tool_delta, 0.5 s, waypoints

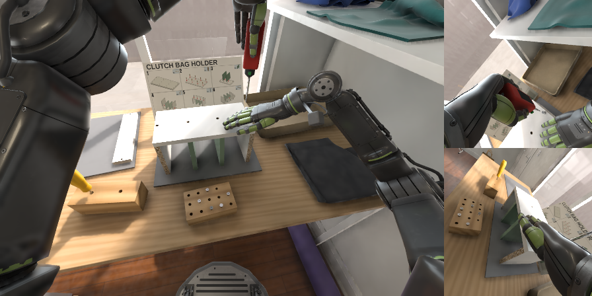R 107 362 375, -12 99 2, -97 -12 23, 30, tips 55 104 74, 27 144 97, 4 153 102, -17 145 97, -40 123 85. L 81 139 484, 3 100 -1, -24 0 -97, 35, tips 19 -22 124, 21 -73 126, 4 -72 125, -13 -66 121, -27 -68 109. Base. Head 0 47. Camera 524, 0 74 68, 100 0 0

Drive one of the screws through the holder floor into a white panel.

R501496539500500499490t500500500i500499500m500501499r500500500 L501501499500500500485t500467488i500519495m500511497r501504499l500500500 B500500500 E499500
